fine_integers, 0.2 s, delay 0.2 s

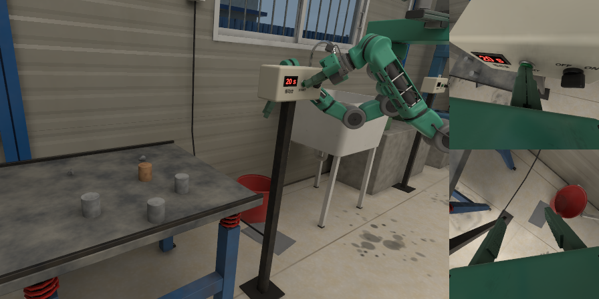R 408 -512 814, 29 -20 -94, -47 -88 4, 76. L 490 -163 996, 50 -65 -57, -86 -27 -44, 0. Base. Camera 1194 668 1095, -41 -85 -32, -91 42 7
40815,-51217,81444,28845,-7071,5053,7600,49048,-16321,99606,19501,-17977,13651,0,0,0,0

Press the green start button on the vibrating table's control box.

40893,-51523,81571,28828,-7063,5065,7599,46538,-11346,102212,19439,-17952,13695,0,21,-44,-10
